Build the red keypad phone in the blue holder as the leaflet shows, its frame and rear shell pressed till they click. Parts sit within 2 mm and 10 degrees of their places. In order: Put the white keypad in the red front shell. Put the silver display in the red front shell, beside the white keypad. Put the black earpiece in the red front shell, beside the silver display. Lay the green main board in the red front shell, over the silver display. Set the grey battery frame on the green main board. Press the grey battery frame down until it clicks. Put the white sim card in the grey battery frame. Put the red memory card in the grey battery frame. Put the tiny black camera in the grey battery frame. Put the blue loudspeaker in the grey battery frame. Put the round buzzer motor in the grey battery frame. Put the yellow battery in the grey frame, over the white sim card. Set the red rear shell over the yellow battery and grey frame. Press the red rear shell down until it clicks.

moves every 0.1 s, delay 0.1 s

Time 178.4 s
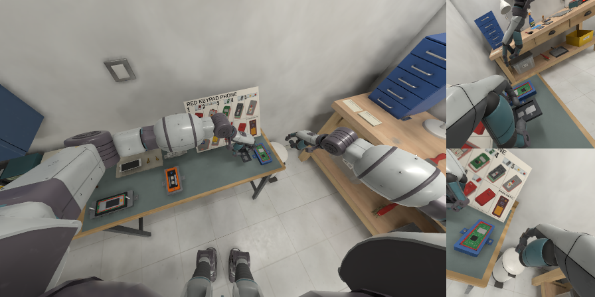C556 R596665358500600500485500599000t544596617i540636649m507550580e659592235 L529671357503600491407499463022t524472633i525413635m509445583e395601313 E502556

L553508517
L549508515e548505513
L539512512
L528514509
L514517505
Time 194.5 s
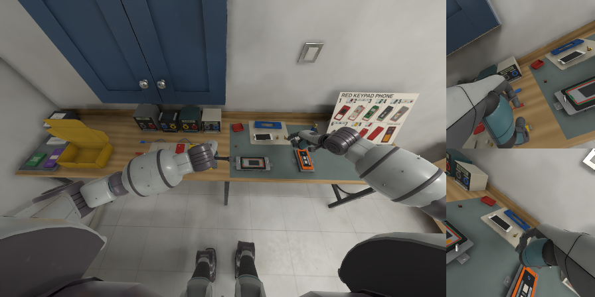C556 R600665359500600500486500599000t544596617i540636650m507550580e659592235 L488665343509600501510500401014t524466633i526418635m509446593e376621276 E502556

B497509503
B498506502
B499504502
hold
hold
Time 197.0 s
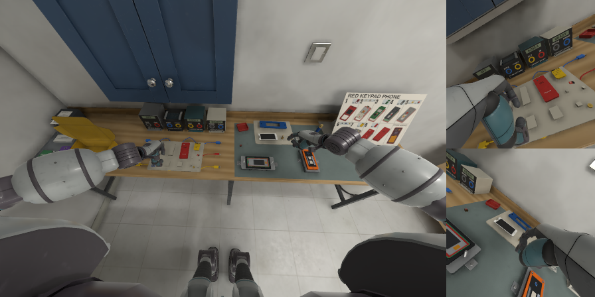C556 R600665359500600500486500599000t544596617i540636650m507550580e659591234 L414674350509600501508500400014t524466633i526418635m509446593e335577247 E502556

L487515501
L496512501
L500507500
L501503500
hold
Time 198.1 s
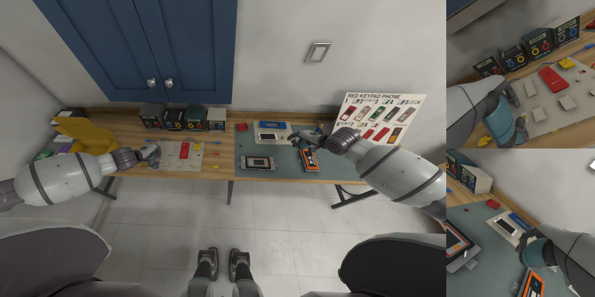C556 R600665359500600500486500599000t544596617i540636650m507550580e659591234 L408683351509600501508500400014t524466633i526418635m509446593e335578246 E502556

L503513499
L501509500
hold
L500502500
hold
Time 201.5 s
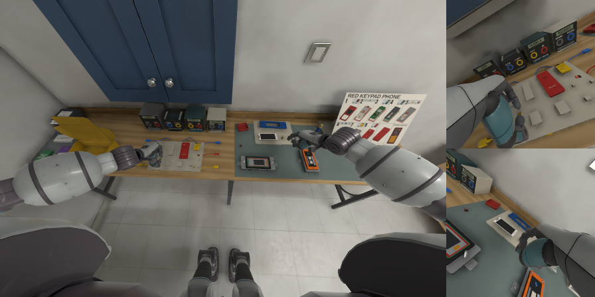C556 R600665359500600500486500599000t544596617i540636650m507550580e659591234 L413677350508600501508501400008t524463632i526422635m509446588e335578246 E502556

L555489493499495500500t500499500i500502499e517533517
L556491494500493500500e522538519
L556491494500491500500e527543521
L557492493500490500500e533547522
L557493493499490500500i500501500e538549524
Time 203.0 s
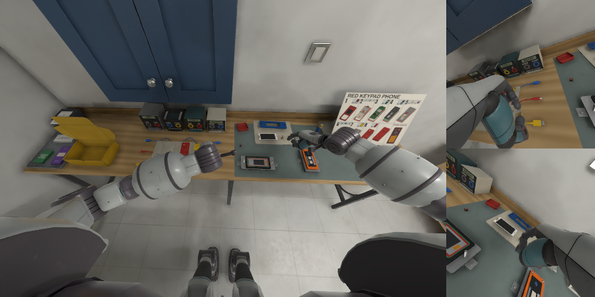C556 R600665359500600500486500599000t544596617i540636650m507550580e659592235 L484665342508600503541499409008t524463633i526423635m509446588e384628275 E502556

hold
hold
L499500500
hold
hold
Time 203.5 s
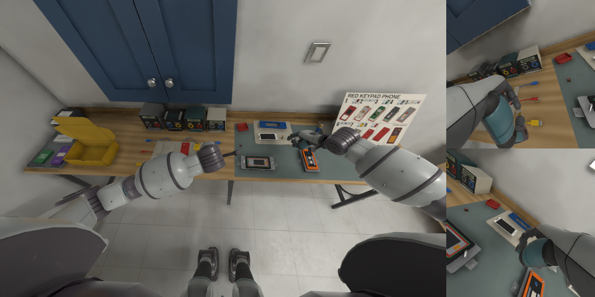C556 R600665359500600500486500599000t544596617i540636650m507550580e659592235 L486665342508600503541499409008t524463633i526423635m509446588e386629275 E502556

B501498499
B502495498
B502492497
B503490497
B504487496
B505485495
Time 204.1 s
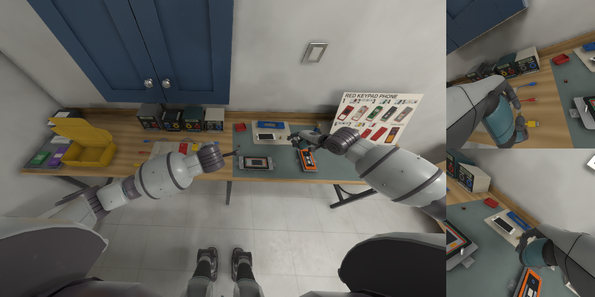C556 R600665359500600500486500599000t544596617i540636650m507550580e659592234 L486665342508600503541499409008t524463633i526423635m509446588e386629275 E502556

B505482494
B506480493
B507478492
B508476491
B508473490
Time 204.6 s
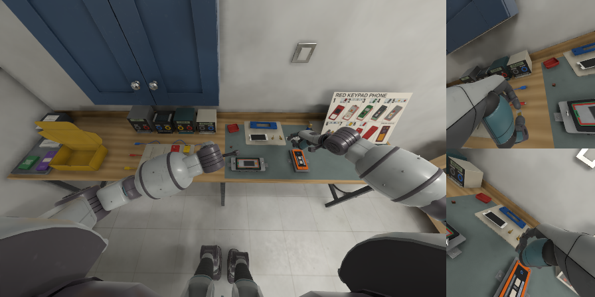C556 R600665359500600500486500599000t544596617i540636650m507550580e659592235 L486665342508600503541499409008t524463633i526423635m509446588e386629275 E502556

B509471490
B509469489
B510467489
B510466488
B511464487
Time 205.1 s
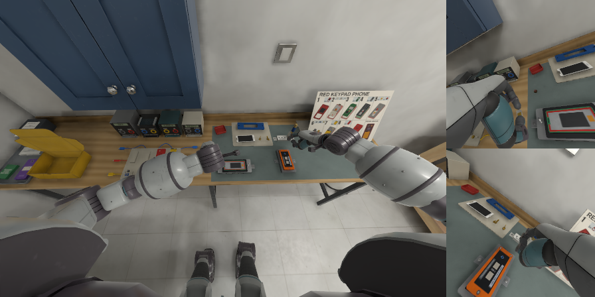C556 R600665359500600500486500599000t544596617i540636650m507550580e659592235 L486665342508600503541499409008t524463633i526423635m509446588e386629275 E502556

B511463486
B512461486
B512460486
B512459486
B512459486
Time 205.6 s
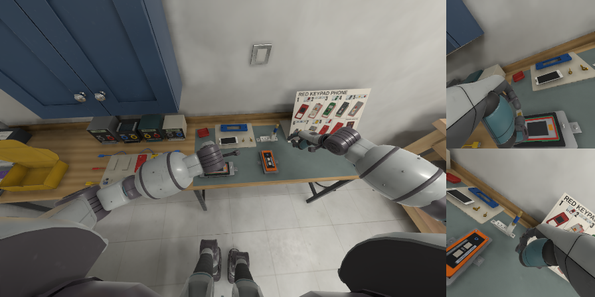C556 R600665359500600500486500599000t544596617i540636650m507550580e659592235 L486665342508600503541499409008t524463633i526423635m509446588e386629275 E502556

B512458485
B513457485
B513457485
B513457485
B513457484
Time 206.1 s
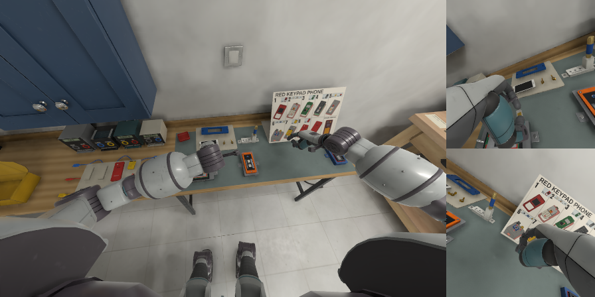C556 R600665359500600500486500599000t544596617i540636650m507550580e659592235 L486665342508600503541499409008t524463633i526423635m509446588e386629275 E502556

B513457484
B513457485
B513457485
B513458485
B512459485
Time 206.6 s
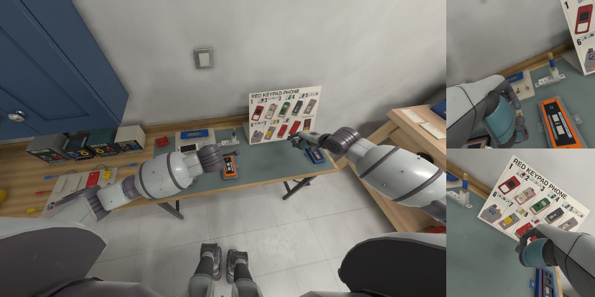C556 R600665359500600500486500599000t544596617i540636650m507550580e659592235 L486665342508600503541499409008t524463633i526423635m509446588e386629275 E502556

B512460486
B512460487
B511462487
B511463487
B510465487
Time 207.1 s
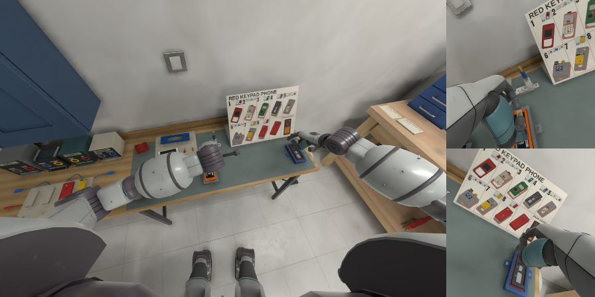C556 R600665359500600500486500599000t544596617i540636650m507550580e659592234 L486665342508600503541499409008t524463633i526423635m509446588e385629275 E502556

B510466488
B510468489
B509470490
B509473490
B508475491
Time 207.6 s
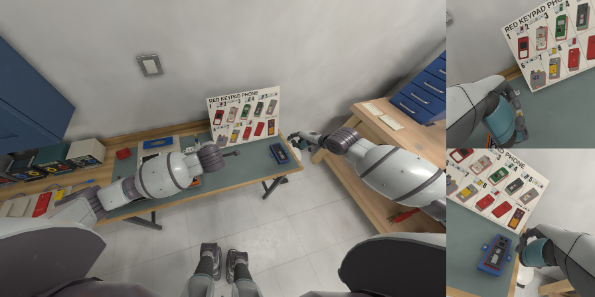C556 R600665359500600500486500599000t544596617i540636650m507550580e659592234 L486665342508600503541499409008t524463633i526423635m509446588e385629275 E502556

B507476491
B506478492
B506481493
B505484495
B504486495
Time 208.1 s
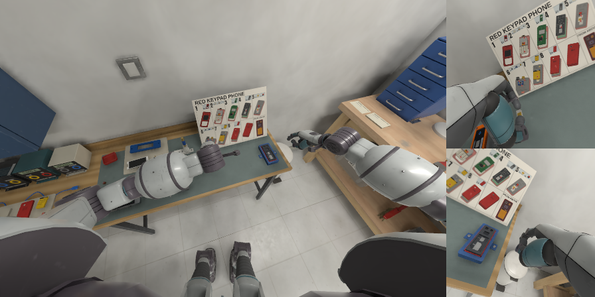C556 R599665359500600500486500599000t544596617i540636650m507550580e659592235 L486665342508600503541499409008t524463633i526423635m509446588e385629275 E502556

B504488496
B503491497
B502494498
B501497499
hold
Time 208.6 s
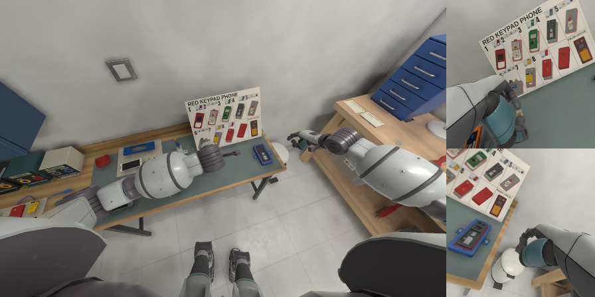C556 R599666359500600500486500599000t544596617i540636650m507550580e659592234 L486665342508600503541499409008t524463633i526423635m509446588e385629275 E502556

hold
hold
hold
hold
R505499503 L508501501
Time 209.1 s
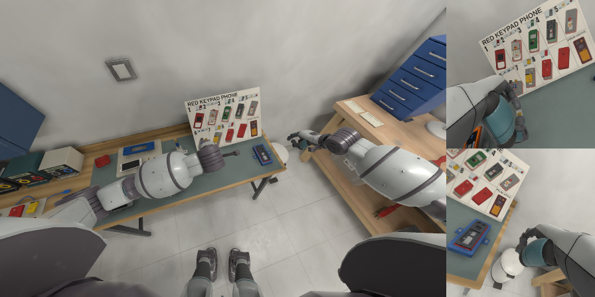C556 R600665359500600500486500599000t544596617i540636650m507550580e659592235 L486665342508600503541499409008t524463633i526423635m509446588e386629275 E502556

R511497506 L516502503
R519495511 L529504506
R525494515 L538505509e537511516
R530493518 L549507510e546512520
R530492518 L554507511e551511520
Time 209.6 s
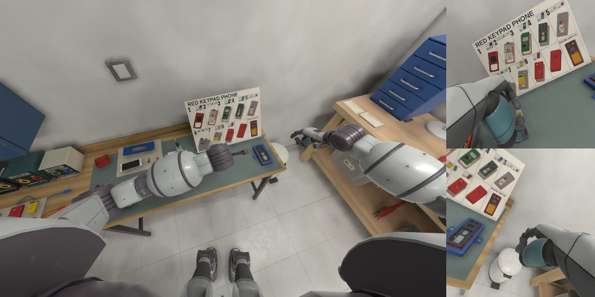C556 R606664363500600500486500599000t544596617i540636650m507550580e660589236 L496666345508600503541499409008t524463633i526423635m509446588e396633280 E502556

R526493515 L557508510e554511518
R521493513 L556507511e554508517
R515496509 L556507511e554506515
R509498506 L556507511501501500500e553503513
R504499503 L556507511e553501512
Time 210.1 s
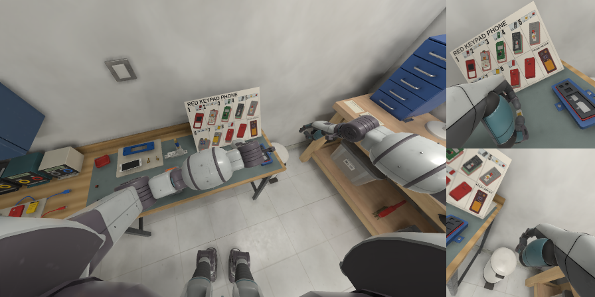C556 R618660370500600500485500599000t544596617i540636650m507550580e661587239 L524670350508600502541499409008t524463633i526423635m509446588e423637289 E502556

L556507511e552498511
L552507510e549497509
R500499500 L547506510e545496507
L537510508e535497503
L527514505e525499500
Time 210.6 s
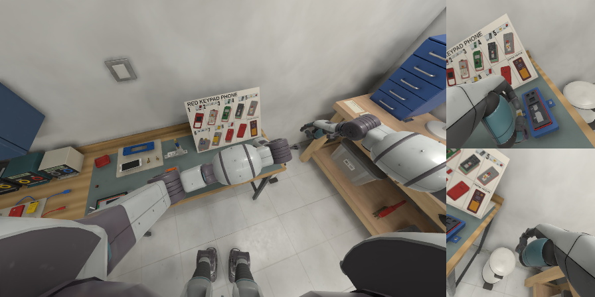C556 R619660371500600500486500599000t544596617i540636650m507550580e661586239 L551673356507600503541499409008t524463633i526423635m509446588e449636295 E502556

R500499500 L514514503
L505513501
L500508500
hold
L500500500
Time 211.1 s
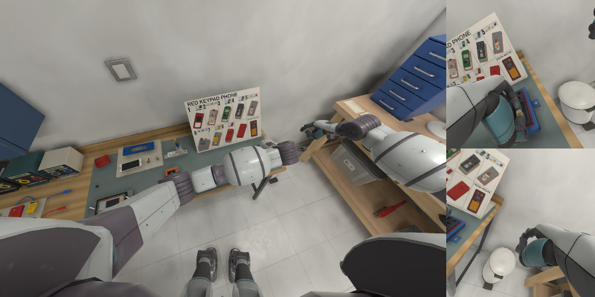C556 R619660371500600500486500599000t544596617i540636650m507550580e661586239 L558679357508600503540499409008t524463633i526423635m509446588e456636294 E502556

hold
hold
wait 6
L500503500
L499505500
L499506500
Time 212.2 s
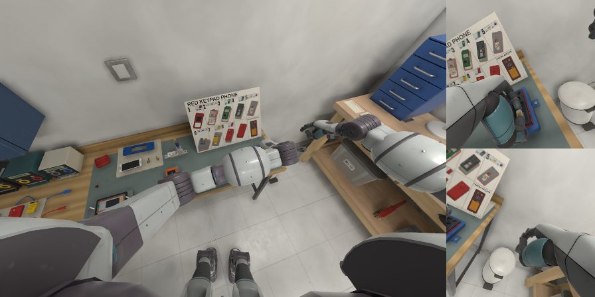C556 R619660371500600500486500599000t544596617i540636650m507550580e661586239 L558680357508600503540500409008t524463633i526423635m509446588e456636294 E502556

L500505500
R500499500 L500503500
hold
hold
hold
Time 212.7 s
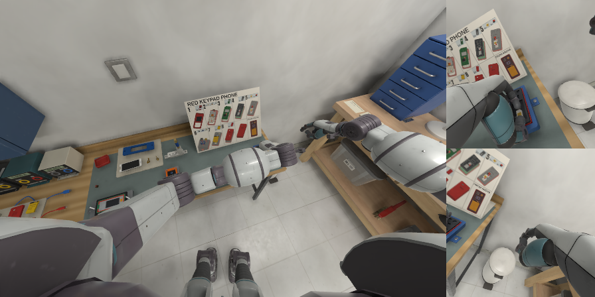C556 R619660371500600500486500599000t544596617i540636650m507550580e661586239 L558682357508600503540500409008t524463633i526423635m509446588e456637293 E502556

hold
Li500501500
Lt500499500
Lt500501500i500499500
hold
Lt500502500i500498500
Li499497500m500500502
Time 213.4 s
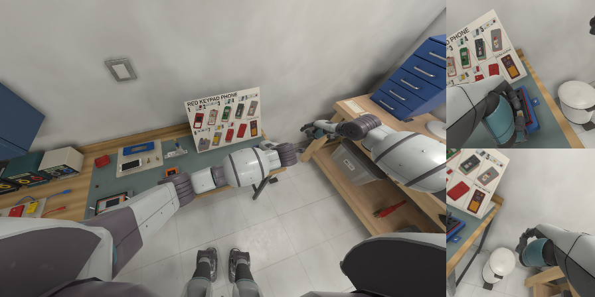C556 R619660371500600500486500599000t544596617i540636650m507550580e661586239 L558682357508600503540500409009t524463633i526422635m509446588e456637293 E502556

Lm500500504
hold
hold
Lm500500501
Lm500500501
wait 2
L499493500
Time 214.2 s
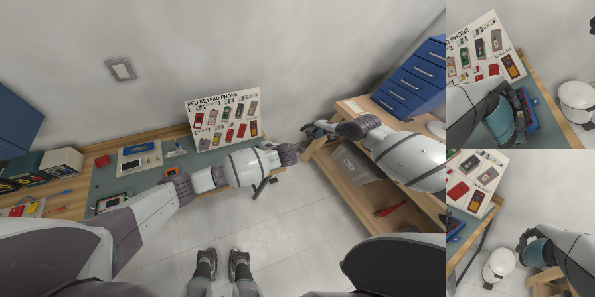C556 R619660371500600500486500599000t544596617i540636650m507550580e661586239 L558682357508600503540500409012t524465633i526419636m509446592e456637293 E502556

L496486499
L484481497e483498504
L470482494500502500500t500498500i500502500e467499503
L456486493500508500500i500501500e448499501
R498500500 L448490491500514500500i500502499m500500499e434498498
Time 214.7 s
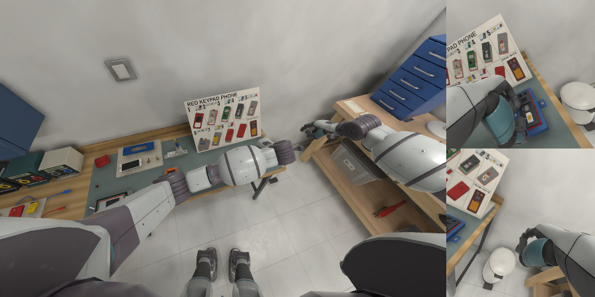C556 R619660371499600500486500599000t544596617i540636650m507550580e661586239 L552675356508600504540500408011t524464633i526420636m509446593e449636294 E502556

R495501497 L444492490500519500500t500501500i500502500m500500501e423493497
R490503493 L444492489499523500500t500497500i500503500m500500501e418486497
R482504487 L444491490499527500500t500500499i500501500m500500499e415477496
R476507483 L444491490499528500500t500499500i500501500m500499500e414470493
R472507481 L444491490499527499500t500501500e416465490
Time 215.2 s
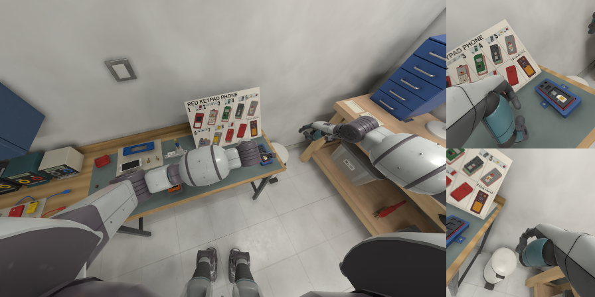C556 R615661368500600500486500599000t544596617i540636650m507550580e661587238 L526670351508600501506501400007t524462633i526423635m509446593e412631293 E502556

R471508480 L444492490499526499500t500499500i500502500m500500499e421461487
R474507483 L448493491499522499500t500499500i500501500m500501500e431462485
R480505486 L453492492499516499500i500501500e442464484
R486504490 L461494493499510499500t500498500i500499500m500500501
R491503493 L469495495499506499500
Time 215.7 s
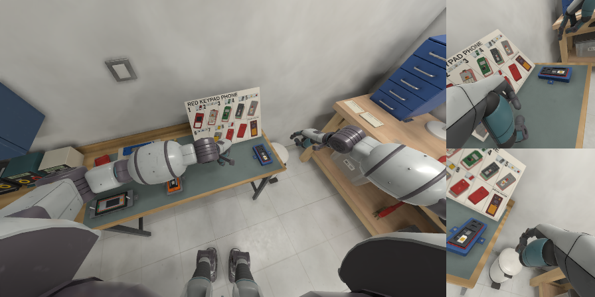C556 R603664360500600500486500599000t544596617i540636650m507550580e661589234 L499666346508600498467501406006t524462633i526424635m509446592e376614286 E502556

R496501497 L478497496499503500500t500499500
R499500500 L485498498499502500500
L493500499
hold
R500500500 L500500500
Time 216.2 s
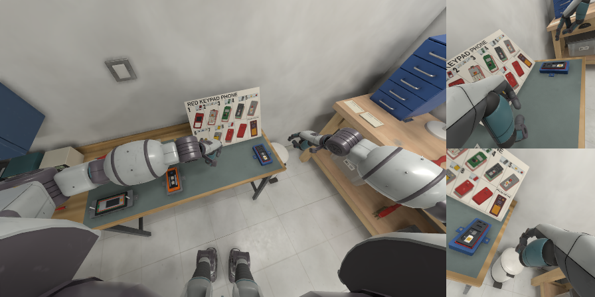C556 R600665358500600500486500599000t544596617i540636650m507550580e660590234 L489665344508600497460500408006t524460633i526423635m509446593e365606281 E502556

hold
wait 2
B500501500
B499502501
B499504501
B498507502
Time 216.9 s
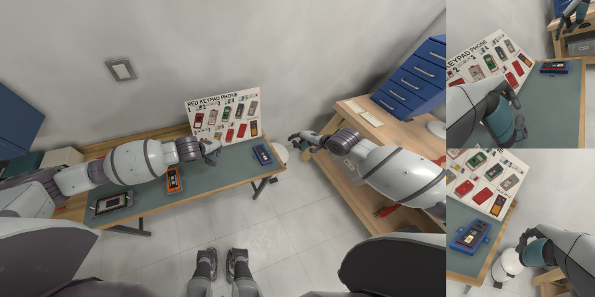C556 R600665358500600500486500599000t544596617i540636650m507550580e660590233 L488665344508600496460500408006t524460633i526423635m509446593e364606281 E502556

B497510503
B496513504
B496515504
B495517505
B494519506
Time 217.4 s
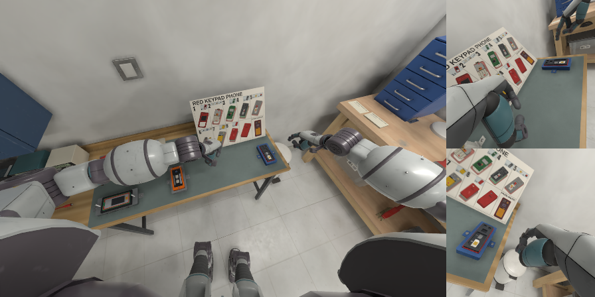C556 R600665358500600500486500599000t544596617i540636650m507550580e660590234 L489665344508600496460500408006t524460633i526423635m509446593e364606281 E502556

B493521507
B493523507
B492525508
B492528508
B491530509
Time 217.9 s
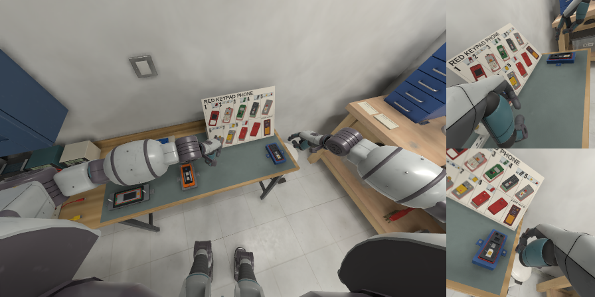C556 R600665358500600500486500599000t544596617i540636650m507550580e660590234 L488665344508600497460500408006t524460633i526423635m509446593e364606281 E502556

B490531509
B489533510
B489535511
B489536511
B489537511
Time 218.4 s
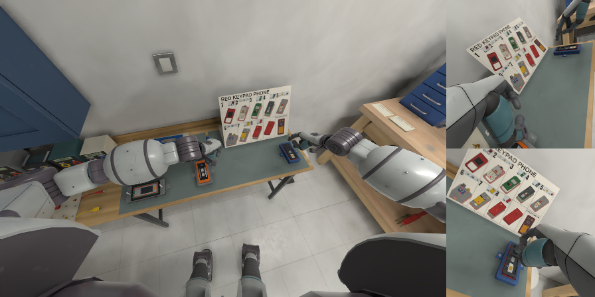C556 R600665358500600500486500599000t544596617i540636650m507550580e660590234 L488665344508600496460500408006t524460633i526423635m509446593e364606281 E502556

B488538511
B488540512
B487541513
B487541513
B487542513
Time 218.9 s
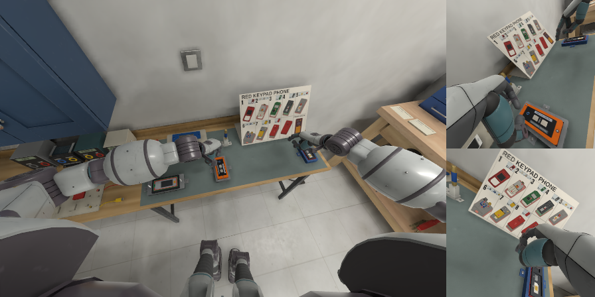C556 R600665358500600500486500599000t544596617i540636650m507550580e660590234 L488665344508600496460500408006t524460633i526423635m509446593e364606281 E502556

B487543513
B487543513
B486543513
B486543513
B486543513
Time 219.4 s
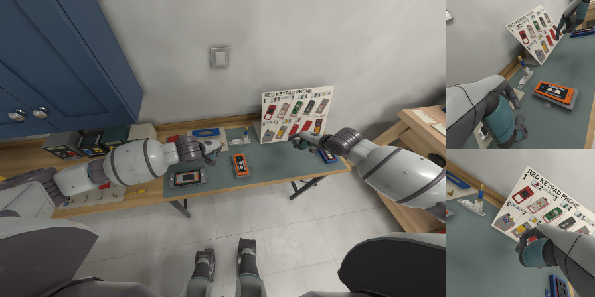C556 R600665358500600500486500599000t544596617i540636650m507550580e660590233 L489665344508600496460500408006t524460633i526423635m509446593e365606281 E502556

B487543513
B487543513
B487542513
B487541513
B487541512
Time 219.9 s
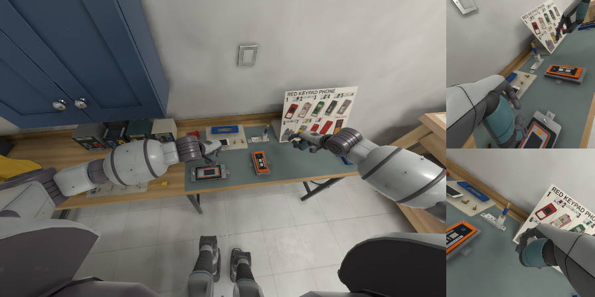C556 R600665358500600500486500599000t544596617i540636650m507550580e660590233 L489665344508600496460500408006t524460633i526423635m509446593e365606281 E502556

B488540512
B488539512
B489537512
B489536511
B489535510
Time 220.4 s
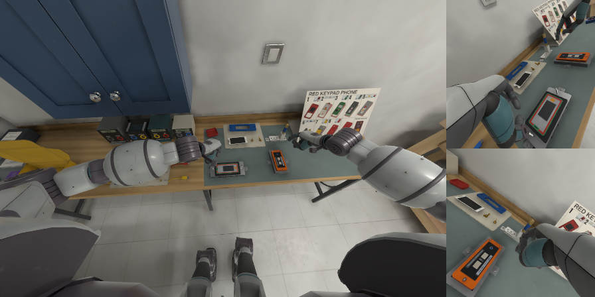C556 R600665358500600500486500599000t544596617i540636650m507550580e660590234 L489665344508600497460500408006t524460633i526423635m509446593e365606281 E502556

B489534510
B490532509
B491529509
B492527508
B492526508
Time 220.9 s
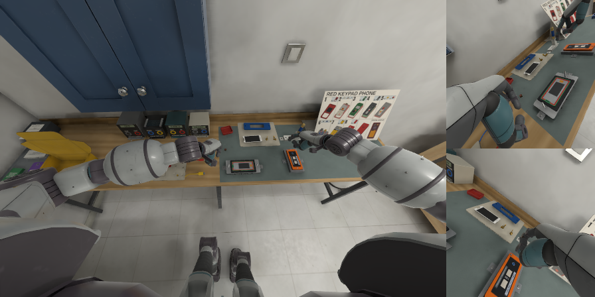C556 R600665358500600500486500599000t544596617i540636650m507550580e661590234 L489665344508600497460500408006t524460633i526423635m509446593e365606281 E502556

B493524507
B493522507
B494520506
B495517505
B496515504
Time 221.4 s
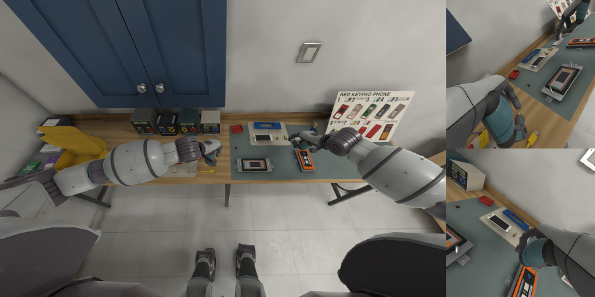C556 R600665358500600500486500599000t544596617i540636650m507550580e660590234 L489665344508600497460500408006t524460633i526423635m509446593e365606281 E502556

B496512504
B497510504
B498507503
B498505501
hold
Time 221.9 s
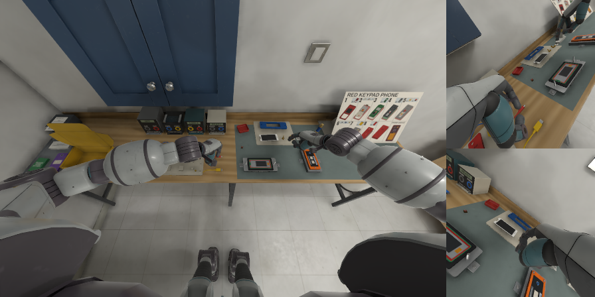C556 R600665358500600500486500599000t544596617i540636650m507550580e660590234 L489665344508600497460500408006t524460633i526423635m509446593e365606281 E502556

hold
hold
hold
hold
hold
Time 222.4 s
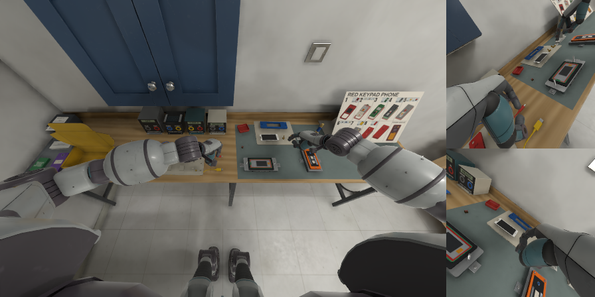C556 R600665358500600500486500599000t544596617i540636650m507550580e660590234 L488665344508600496460500408006t524460633i526423635m509446593e364606281 E502556

L495502503
L489505507
L480508512
L474510516
L466514521
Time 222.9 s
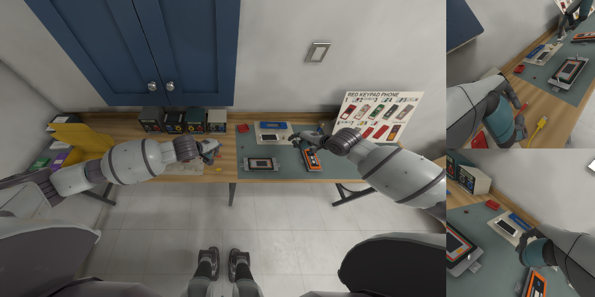C556 R600665358500600500486500599000t544596617i540636650m507550580e660590234 L484666346508600496460500408006t524460633i526423635m509446593e362605279 E502556

L463516523500499500500
L464516522e485485492
L469516519
L477517515
L485519509
